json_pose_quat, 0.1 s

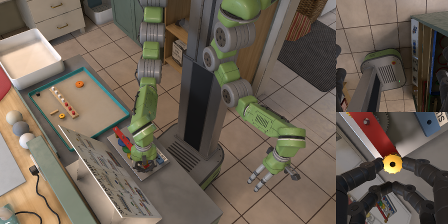R 520 176 90, 0 0 -100, -75 66 0, 17, tips 18 -15 146, 18 18 146, -18 5 145, -18 -5 145. L 245 556 125, 0 0 -100, 96 -29 0, 126, tips 18 74 147, 18 -74 147, -18 -74 147, -18 74 147. Base. Camera 905 618 1135, -48 -42 -77, -68 73 2
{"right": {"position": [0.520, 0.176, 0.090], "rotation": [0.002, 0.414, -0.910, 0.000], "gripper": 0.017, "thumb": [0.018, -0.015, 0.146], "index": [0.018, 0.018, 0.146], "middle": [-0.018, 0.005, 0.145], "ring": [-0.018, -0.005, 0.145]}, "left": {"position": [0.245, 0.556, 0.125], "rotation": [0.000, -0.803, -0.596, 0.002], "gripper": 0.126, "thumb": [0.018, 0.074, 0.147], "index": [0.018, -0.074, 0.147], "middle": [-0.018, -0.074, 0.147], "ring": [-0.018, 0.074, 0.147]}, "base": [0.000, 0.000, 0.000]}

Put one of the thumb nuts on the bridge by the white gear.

{"right": {"position": [0.525, 0.168, 0.089], "rotation": [-0.001, 0.173, -0.985, 0.002], "gripper": 0.003, "thumb": [0.018, 0.007, 0.135], "index": [0.018, -0.014, 0.131], "middle": [-0.018, -0.023, 0.127], "ring": [-0.018, 0.023, 0.127]}, "left": {"rotation": [0.001, -0.803, -0.596, 0.002]}}
